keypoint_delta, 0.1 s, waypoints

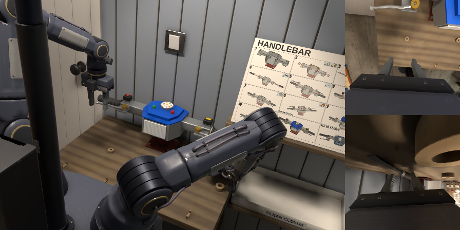R 220 829 1060, -31 55 77, -88 14 -46, 44. L -226 610 1091, 1 100 3, 91 0 -41, 50. Base. Camera 850, 4 50 86, 100 -9 0

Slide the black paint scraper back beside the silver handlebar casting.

R499500500466506481536496518 L498500501502499498502501498 B500500500
